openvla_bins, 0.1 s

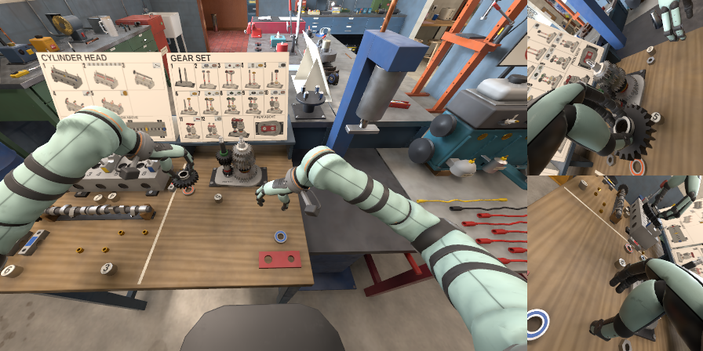R 26 85 510, -1 65 76, -95 -24 20, 52, tips 13 7 104, 20 72 105, 6 71 105. L -223 -6 486, -1 66 75, -69 54 -49, 19, tips 13 -22 104, 21 -55 106, 3 -54 105. Base. Head -1 41. Camera 548, 0 -66 -75

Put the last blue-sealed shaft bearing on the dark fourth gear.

133 140 129 129 118 117 165 128 128 128 128 128 128 128 128 128 135 113 130 128 119 117 13 128 128 128 128 128 128 128 128 128 128 128 128 128 128
